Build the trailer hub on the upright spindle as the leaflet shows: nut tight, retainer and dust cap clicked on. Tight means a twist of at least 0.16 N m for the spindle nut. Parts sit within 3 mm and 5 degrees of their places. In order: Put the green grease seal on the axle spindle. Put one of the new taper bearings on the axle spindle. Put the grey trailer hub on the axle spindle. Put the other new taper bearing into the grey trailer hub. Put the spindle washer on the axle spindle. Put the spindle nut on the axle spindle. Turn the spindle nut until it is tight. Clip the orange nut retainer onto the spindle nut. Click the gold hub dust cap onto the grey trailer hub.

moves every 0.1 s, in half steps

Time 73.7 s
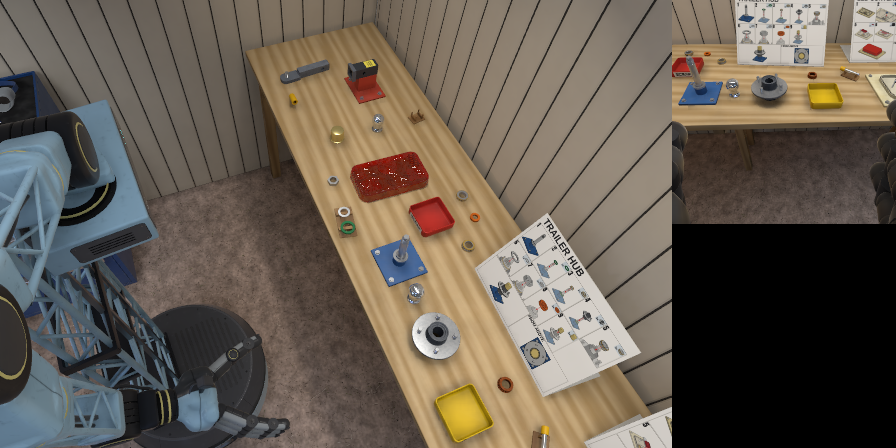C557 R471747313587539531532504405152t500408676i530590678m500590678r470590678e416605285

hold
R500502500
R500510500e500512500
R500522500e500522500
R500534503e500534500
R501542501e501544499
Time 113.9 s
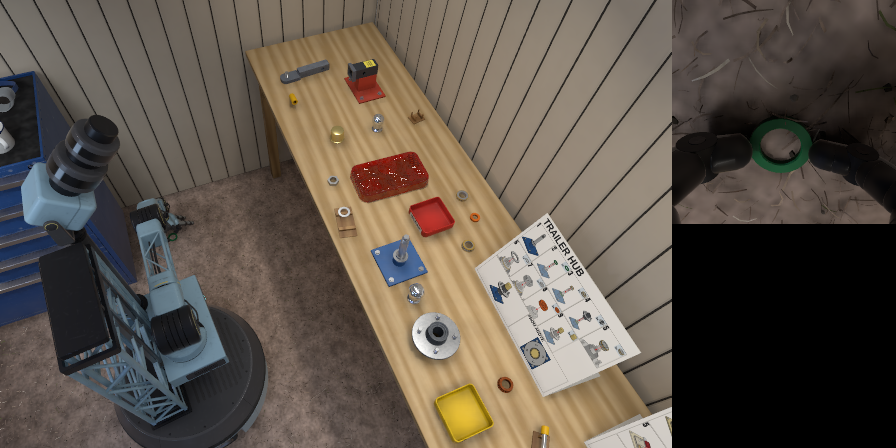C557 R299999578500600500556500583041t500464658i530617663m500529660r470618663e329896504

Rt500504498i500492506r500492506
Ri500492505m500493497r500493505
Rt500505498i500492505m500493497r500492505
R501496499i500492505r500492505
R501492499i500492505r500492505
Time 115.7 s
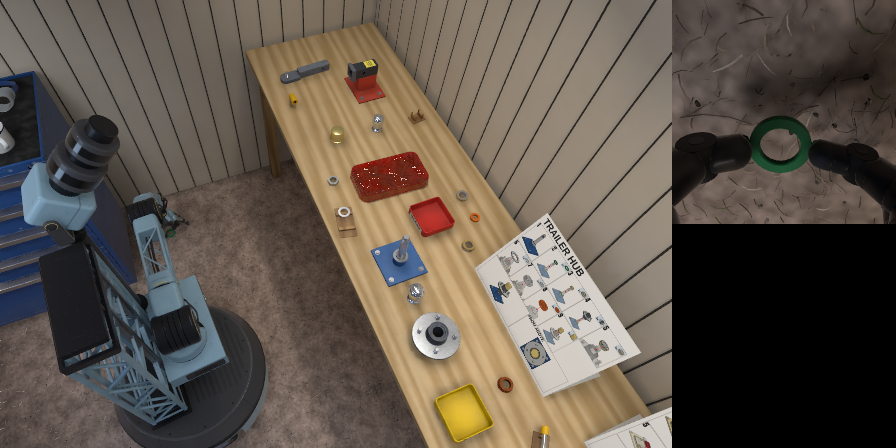C557 R299999578500600500556500583041t500464658i530595676m500528660r470595676e328886504

hold
hold
R500496500
R500490500e501490501
R500482500e501482501
R500474500e501474501
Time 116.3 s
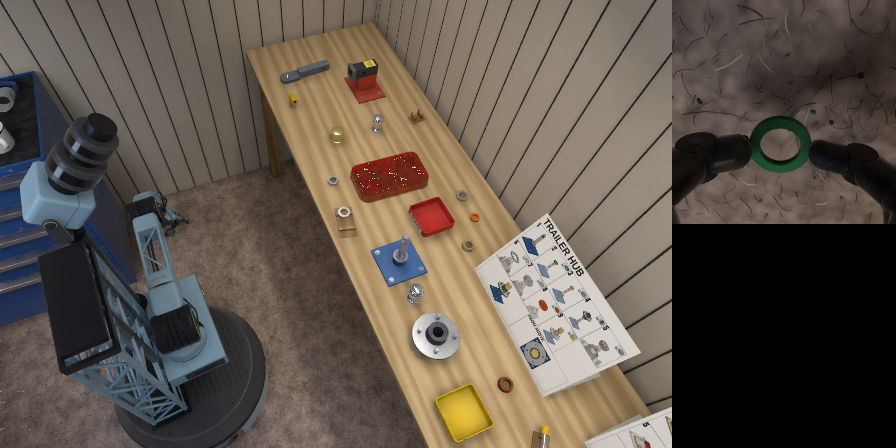C557 R299999578500600500556500583041t500464658i530595676m500528660r470595676e329884505

R500466500e501466501
R500458500e497460500
R500450500e499452501
R499448499e500448500
R500446500e501446501
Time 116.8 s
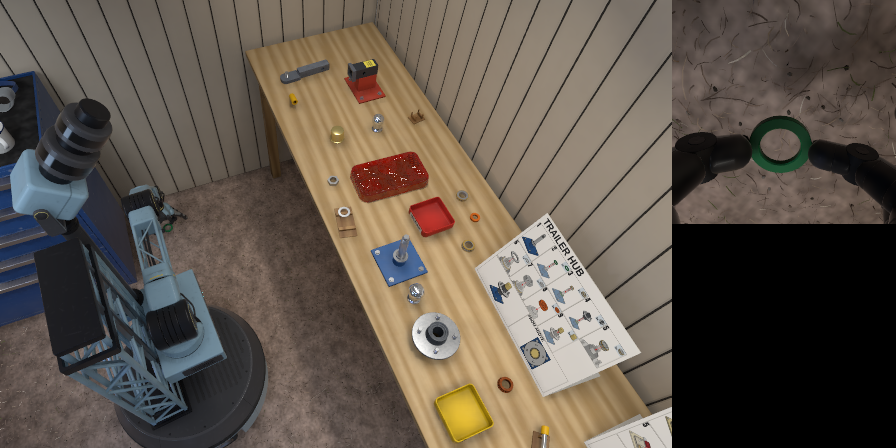C557 R299999578500600500556500583041t500464658i530595676m500528660r470595676e329872505

R500452500e497452500
R500452500e500454500
R500456500e500456500
R500454500e501454501
R500454500e501454501
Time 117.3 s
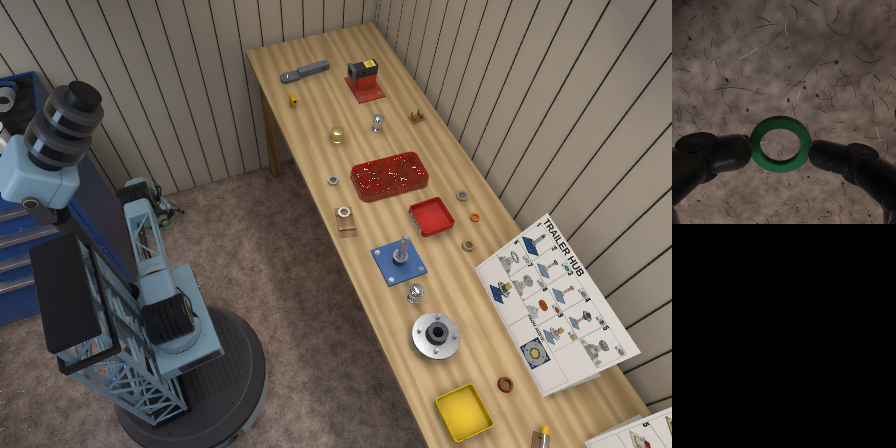C557 R299999578500600500556500583041t500464658i530595676m500528660r470595676e329860505

R500452500e497452500
R500452500e497452500
R500452500e501452501
R500452500e501454501
R500452500e497452500
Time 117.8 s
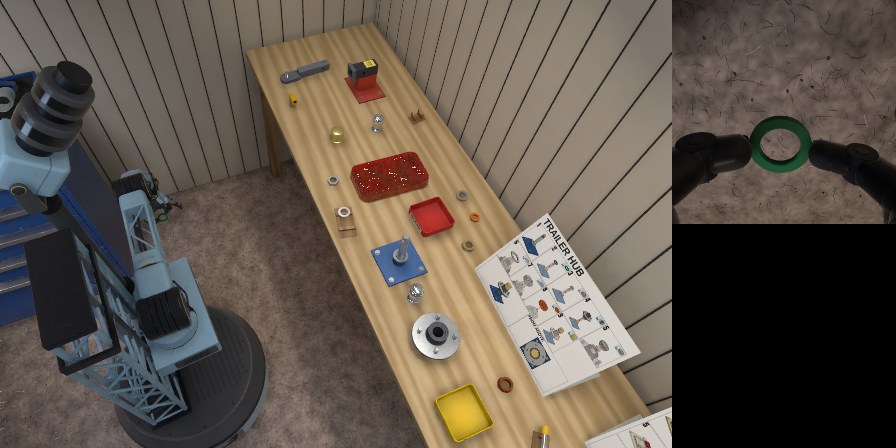C557 R299999578500600500556500583041t500464658i530595676m500528660r470595676e329848505

R500452500e497452500
R500452500e501454501
R500450500e501452501
R500452500e500452500
R500450500e497450500
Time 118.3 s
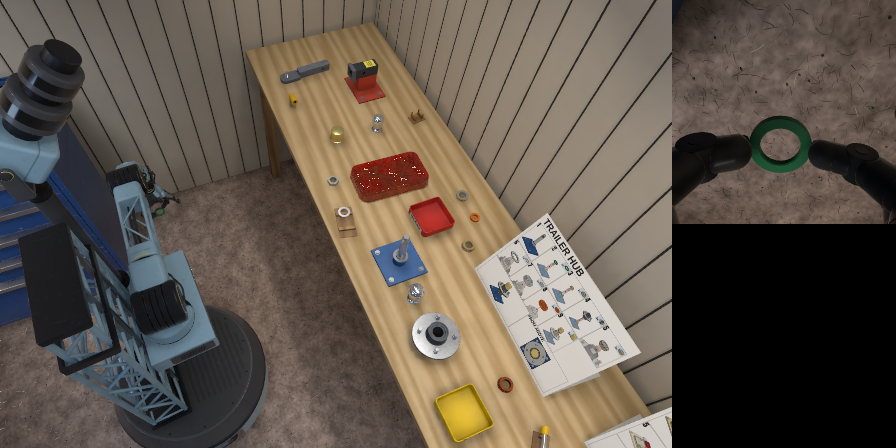C557 R299986578500600500556500583041t500464658i530595676m500528660r470595676e328835505

R500454500e500454500
R500452500e501452501
R501454499e501454501
R500450500e499452501
R500452500e497452500
